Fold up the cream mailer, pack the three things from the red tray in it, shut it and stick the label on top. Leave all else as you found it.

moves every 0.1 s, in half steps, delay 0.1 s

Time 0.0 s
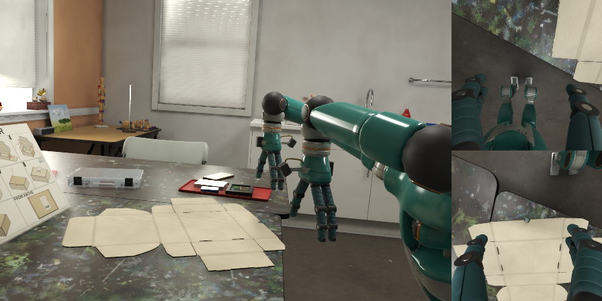C508 R536559538500600500529500404126t500425646i512574647m488574647e590518588 L549561446500600500471500596126t500575645i512426647m488426647e574514377

hold
R500494500 L500494500
R500480500e494500503 L500480500e498500502
R500462500e492490503 L500462500500500502500e498492504
R500450498500500502500e492478501 L500450502e501478506
R500450500e494472499 L500450500e501472508
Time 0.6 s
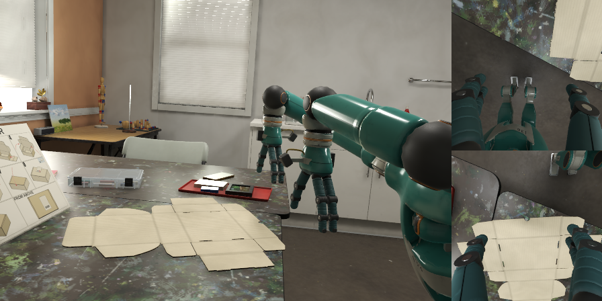C508 R536552538500600500528500404126t500425646i512574647m488574647e588515588 L549554446499600500471500596126t500575645i512426647m488426647e574511377

R500454500e496470498 L500454500e503472506
R500464500e496470498 L500464500e502476504
R500466500e498468500 L500466500e502476504
R498472500e500466500 L500474500e502478504
R498490500500500498500e496486500 L500490500500500498500e502494502
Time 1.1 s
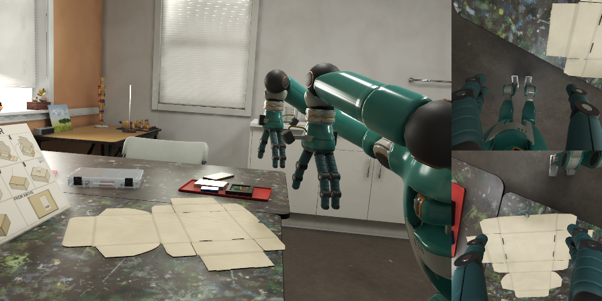C508 R536542539500600500529500404126t500425646i512574647m488574647e588507588 L549543446499600500471500596126t500575645i512426647m488426647e575504379

L500502500
hold
hold
hold
hold
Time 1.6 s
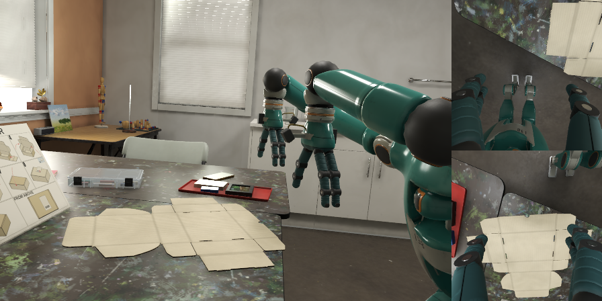C508 R536542539500600500529500404126t500425646i512574647m488574647e587507588 L549544446500600500471500596126t500575645i512426647m488426647e574505379

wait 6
B500498500
B500496500
R500500500 B500492500
B500489500
B500486501
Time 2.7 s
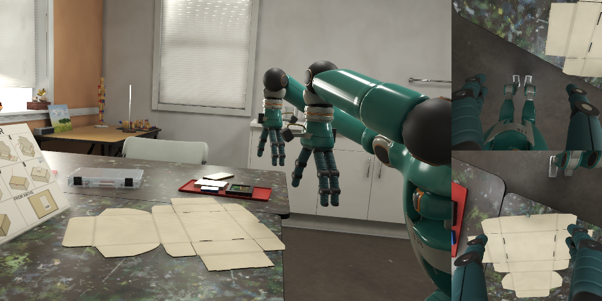C508 R536542540500600500529500404126t500425646i512574647m488574647e586507590 L548544448500600500471500596126t500575645i512426647m488426647e574505382

B501483501
B501480501
B501477500
B500474500
B500472501
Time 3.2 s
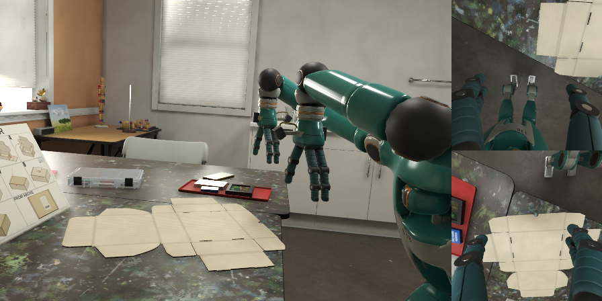C508 R532542550500600500529500404126t500425646i512574647m488574647e583507601 L545544458500600500471500596126t500575645i512426647m488426647e570505392

B501470501
B501468501
B501467501
B501465501
L500500500 B501463501
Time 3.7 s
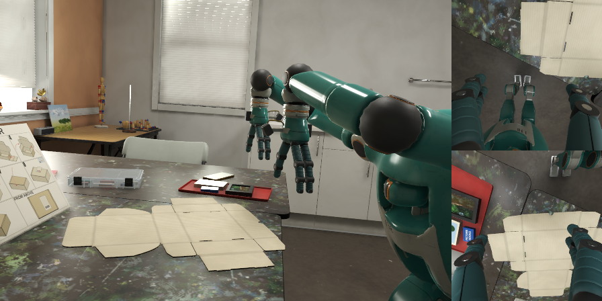C508 R527542566500600500529500404126t500425646i512574647m488574647e577507617 L540544474500600500471500596126t500575645i512426647m488426647e565505408

B501462501
B501461501
B501461501
B501460502
B501460502
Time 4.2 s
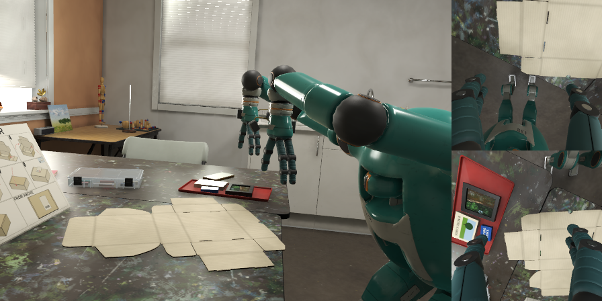C508 R520542585500600500530500404126t500425646i512574647m488574647e570507637 L533544493500600500470500596126t500575645i512426647m488426647e559505428

B501460501
B501461501
B501462501
B500463501
B500464501
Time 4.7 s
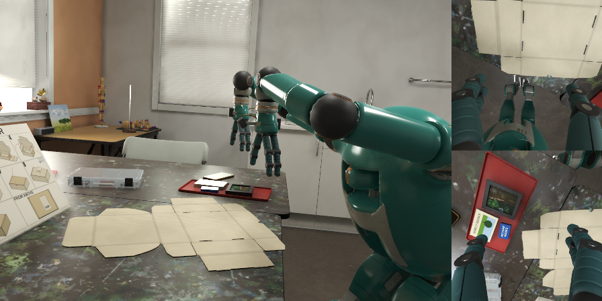C508 R513542605500600500530500405126t500425646i512574647m488574647e563507657 L527544512500600500470500595126t500575645i512426647m488426647e553505448

B501465501
B501467501
B501469501
B501471501
B501473501
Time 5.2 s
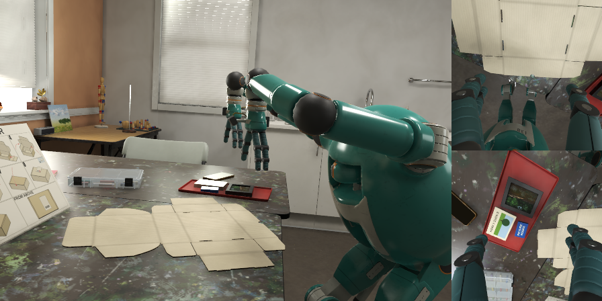C508 R507542621500600500530500405126t500425646i512574647m488574647e557507673 L521544529500600499470501595126t500575645i512426647m488426647e548505464

B500476501
B500479501
B500482500
B501484500
B501487500
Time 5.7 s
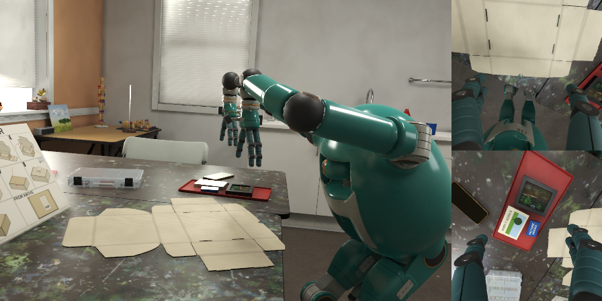C508 R503542632500600500531500405126t500425646i512574647m488574647e553507683 L518544540500600499469501595126t500575645i512426647m488426647e545505474

B500490501
B500494500
hold
hold
hold
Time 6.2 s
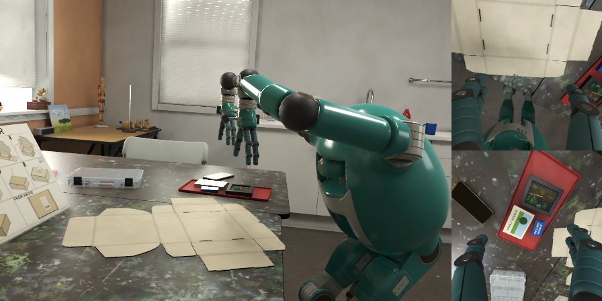C508 R502542636500600500531499405126t500425646i512574647m488574647e552507686 L516544544500600499469501595126t500575645i512426647m488426647e544505477

hold
hold
Rt500506500i500494500m500494500 L516506454510500503500t500494500i500506500m500506500e528494433
Rt500512500i500488500m500488500 L532514407523500506500t500488500i500512500m500512500e561504368
Rt500511500i500489500m500489500 L542516382527500508500t500488500i500512500m500512500e583526346
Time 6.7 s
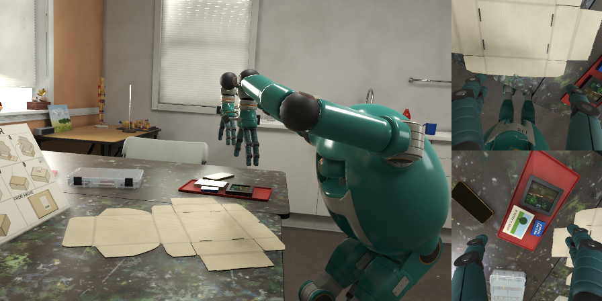C508 R502542636501600499531499405124t500429646i512570647m488570647e552507686 L518545537498600504469495595125t500572646i512430647m488430647e549505463

Rt500509499i500490499m500490499 L540516384527502508500t500490500i500511500m500511500
R500498502t500507500i500489500m500489500 L538516390527502508500t500493500i500511500m500511500
Rt500506500i500489500m500489500 L538518390527500508500t500495500i500511500m500511500
Rt500506500i500488500m500488500 L540518386525500508500t500495500i500511500m500511500
Rt500507500i500489500m500489500 L538518388525500508500t500494500i500511500m500511500
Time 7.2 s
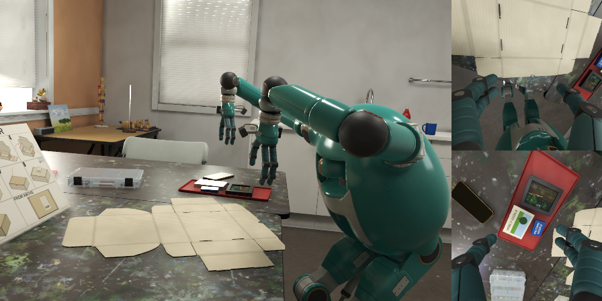C508 R502542636500600499531499405093t500442646i512552647m488552647e552507686 L529549507490595529471469591092t500558646i512448647m488448647e581514430

Rt500507500i500489500m500489500 L535516396523500506500t500492500i500511500m500511500
R500500500t500508500i500488500m500488500 L530514409521500506500t500492500i500511500m500511500
Rt500508500i500488500m500488500 L517508444t500491500i500512500m500512500
Rt500509500i500488500m500488500 L504502480504500502500t500491500i500512500m500512500
R498500500t500509500i500495500m500495500 Lt500491500i500505500m500505500
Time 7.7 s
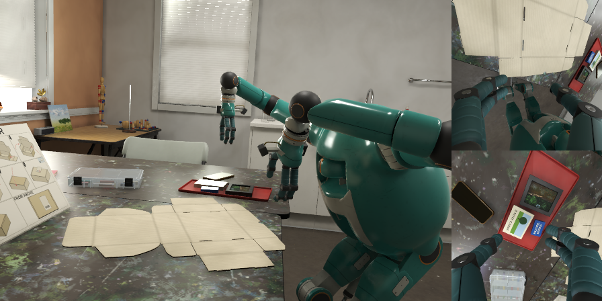C508 R502541635500600500531499405064t500453646i512535647m488535647e552507686 L536552486486588545474453584065t500546646i512464647m488464647e607513422

Rt500509500i500495500m500495500 Lt500491500i500506500m500506500
Rt500512500i500497500m500497500 Lt500489500
Rt500501500i500498500m500498500 Lt500499499i500502499m500502499
Rt500507498i500492498m500492498 Lt500493498i500507498m500507498
Rt500505500i500499500m500499500 Lt500495500i500501500m500501500
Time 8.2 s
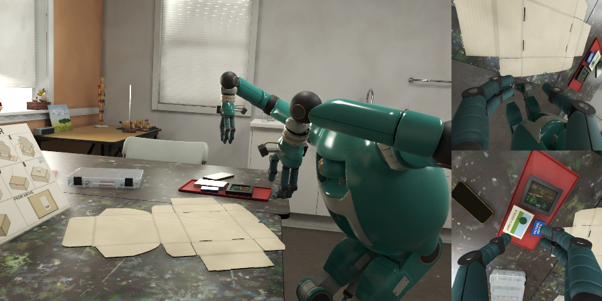C508 R502541635500600500531500405047t500465646i512529647m488529647e552507686 L536552486486588545474453584047t500535646i512471647m488471647e607513422

Rt500507499i500496499m500496499 Lt500493499i500504499m500504499
R500502498498500500500t500512498i500493499m500493499 Lt500488498i500507499m500507499
R499506494496502500500t500501500i500502500m500502500 Lt500499500i500498500m500498500
R497508490496502500500 Li500496501m500496501
R497510486494502501500e496508500
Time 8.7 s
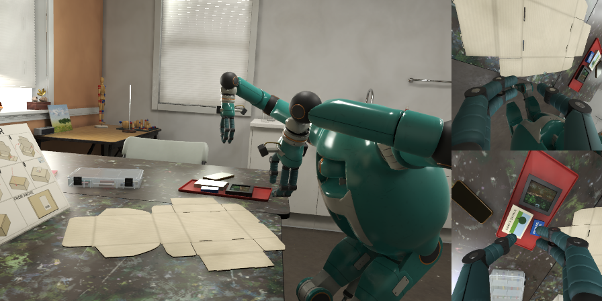C508 R502542635500600498530498405032t500474645i512524646m488524646e552507686 L536552486486588545474453584033t500526644i512476646m488476646e607513422

R496512482492502499500e492516501
R498514478490502499500e492518501
R498516474488504499500e494516501
R495516468486504499500e492520501
R495516462486502499500e486522497
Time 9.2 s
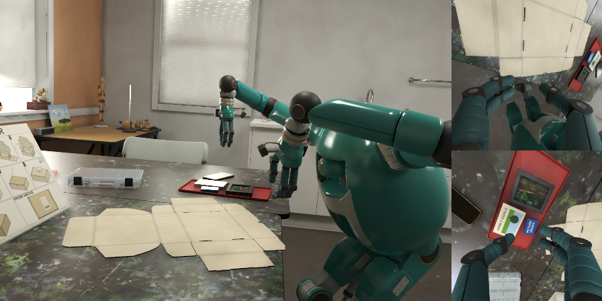C508 R501546629501599489527489404039t500471645i512528646m488528646e550511686 L536552486486588545474453584039t500529645i512472646m488472646e607513422

R496518458486502499500e486522497
R498518454484502497500e486518495
R500516450484502495500e481516492
R499514446484500495500e477520490
R501512442484500497500e475522488
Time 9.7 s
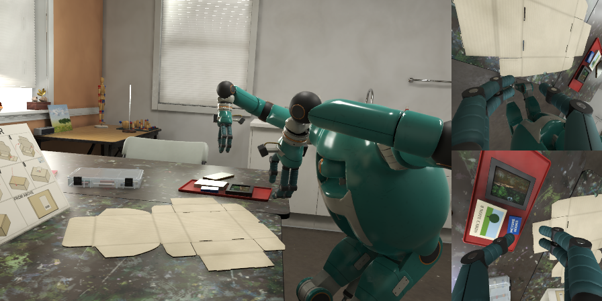C508 R500550616503597476525476406039t500471645i512528646m488528646e545516684 L536552486486588545474453584039t500529645i512472646m488472646e607513422

R503512440486498497500e475516486
R505508439486498495500e472512482
R507504441486498495500e477510486
R509502443488498495500e474506482
R511504445490498495500e474504480
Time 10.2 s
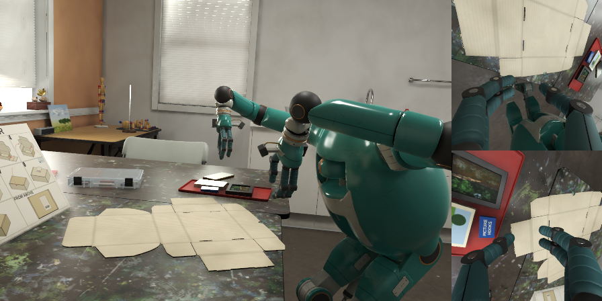C508 R501552600507593463525463411039t500471645i512528646m488528646e538519680 L536552486486588545474453584039t500529645i512472646m488472646e607513422

R511504447491496495500e476500482 Le500500500
R512500453491496495500e478496484 Le502498500
R510498459494498497500e483496485 Le502498500
R511498465494498497500e485496485
R509498469e487494487 Le498504500
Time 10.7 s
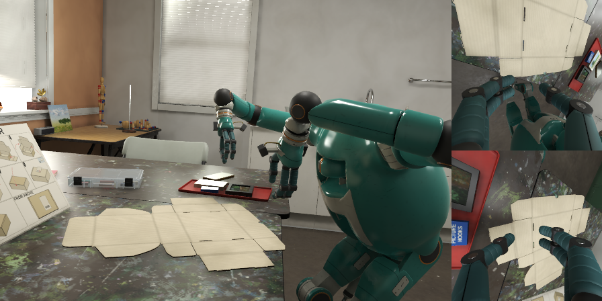C508 R504553587512590457526456414039t500471645i512528646m488528646e532518675 L536552486486588545474453584039t500529645i512472646m488472646e607512422

R508500475496498498500e489496489
R507500483498498498500e493498493 L502502500
R505498490e495496494
R501500494e498498498
R500500498
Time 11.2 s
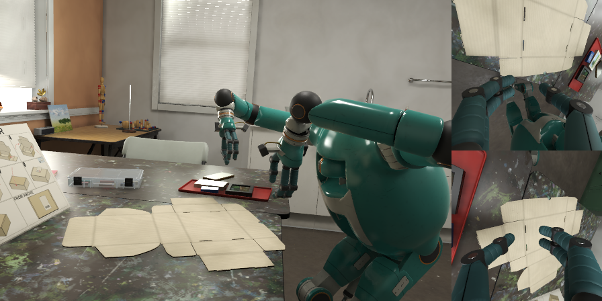C508 R506553582514589456527453416039t500471645i512528646m488528646e530518673 L536552486486588545474453584039t500529645i512472646m488472646e607513422

hold
hold
R502546502 L500546498
R502590502500500498500 L500592496
R504608502 L500610496
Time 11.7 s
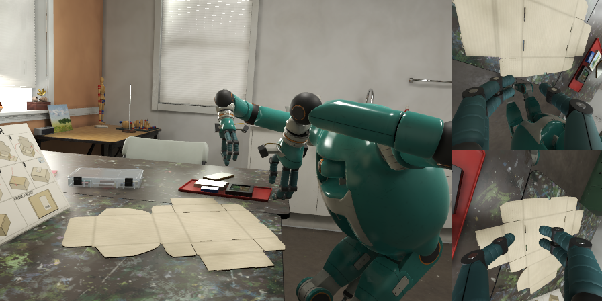C508 R506559582514589456526453415039t500471645i512528646m488528646e531520674 L536559486486588545474453584039t500529645i512472646m488472646e608516421

R502606500 L498608498
R502604500 L500604498
R504596500498500500500 L500594498
R502568502e502520500 L500568498
R502538500e500510498 L502540500
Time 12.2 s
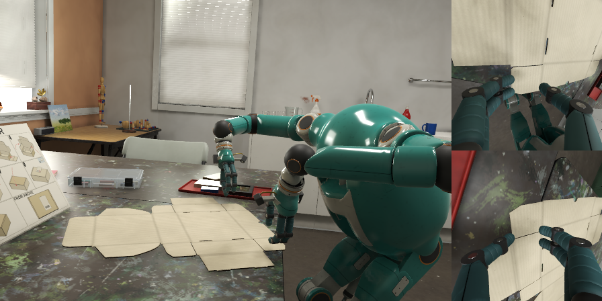C508 R507586582515588455526452416039t500471645i512528646m488528646e531530675 L535586485486588545474453584039t500529645i512472646m488472646e607526421

R500514500 L500516500
L500506500
Rt500498501
Rt500497501
R502504498t500496501 Lm500498501
R503504492 L497502508i500498501
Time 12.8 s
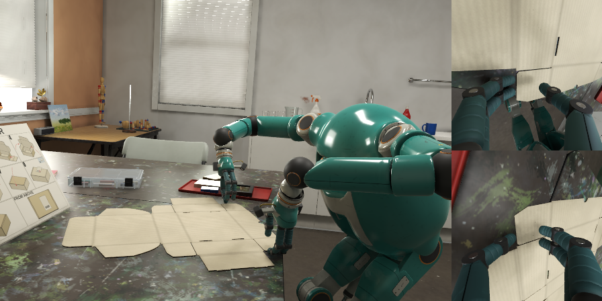C508 R507589582514588455526453416037t500473645i512528646m488528646e531530675 L535589485486588545474453584038t500529645i512473646m488473646e607527421

R505504484t500495501 L493502515
R504504480t500495502 L492502519i500498501m500497501
R504504482 L494502519i500498501
R505504488t500495502 L495502512i500498501
L497504510
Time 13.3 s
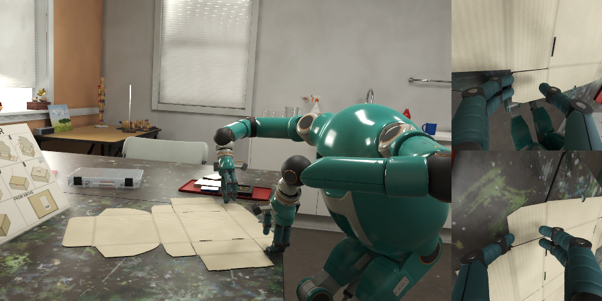C508 R507588579514589456526454415041t500469645i512528646m488528646e529532673 L534589488486589544474454585042t500529645i512470647m488470647e604528421

hold
Rt500499501 Li500502500m500502500
R501508494t500500501 L497504508
R501498492 L497494508i500503500m500503500
R503484492 L497482510
R505470488t500502500 L495468512i500505500m500505500
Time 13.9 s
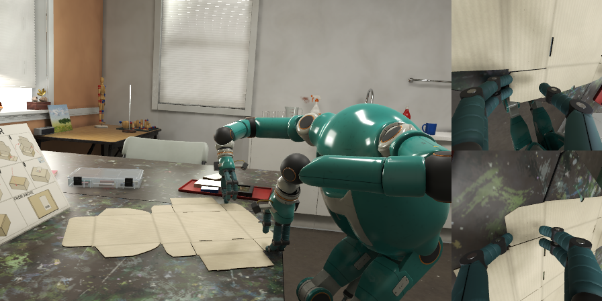C508 R508587578514589456526454415044t500466647i512528646m488528646e529532672 L534587489486589544473454585043t500529645i512468647m488468647e604528421

R505458484 L495456516m500506500
R508450475t500508499 L492448525i500507499
R511446467t500510499 L489448535m500508499e472486506
R514452459t500513498 L488454543i500510498m500510499
R516464454t500515498 L486464547i500511498m500511498
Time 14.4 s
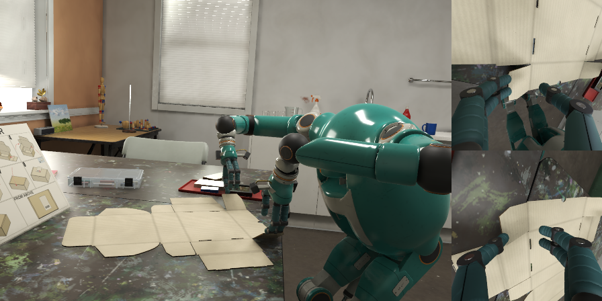C508 R509574573513589456526454415049t500462647i512528646m488528646e525529669 L532574494486589543473455585044t500529645i512468647m488468647e599524422

R513482465t500517497 L489482535m500511499
Rt500516497 Li500507499
R505510488t500512498
Rt500504500 Li500499501m500499501
Rt500497502 Li500496501m500496502
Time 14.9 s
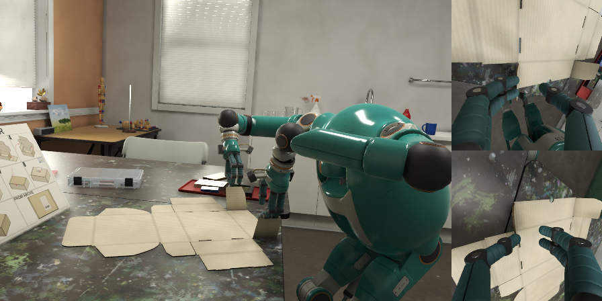C508 R510571569514589456526453415026t500484641i512528646m488528646e523530666 L531571498486589544474454585031t500529645i512480645m488480645e596524423

Rt500492504 Li500494502m500494502
Rt500488505 Li500492502m500492502
Rt500485505 Li500491502m500491503
Rt500483505 Li500491502m500491503
Rt500482505 Li500492502m500492503
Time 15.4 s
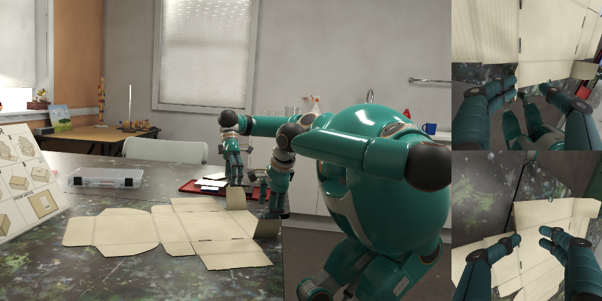C508 R510570569514588455526453416031t500480643i512528646m488528646e523530666 L531571498486589544474454585038t500529645i512474646m488474646e596524423

Rt500483505
Rt500484504 Lm500496502
Rt500488503
L499510506i500499501
R500512502t500504501 L502512498m500500501
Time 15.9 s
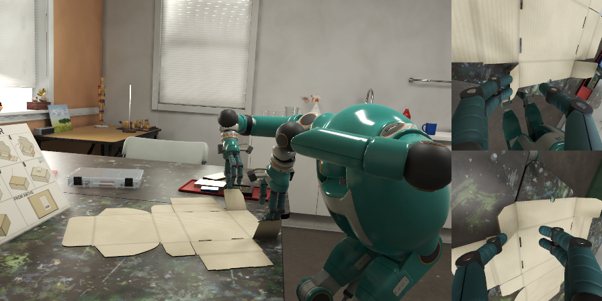C508 R510571570513589457526455415056t500455647i512528646m488528646e523530666 L531571498486589544473454585043t500529645i512468647m488468647e596524423

R490516525t500511500 L508518473i500501500m500501501
R486518543t500514499 L514524457i500502500m500502501
R486518543t500512498 L514522459i500503500m500503500
R491526539 L515528469504500502500i500503499m500503499
R497548538496500498500 L518548474506500501500
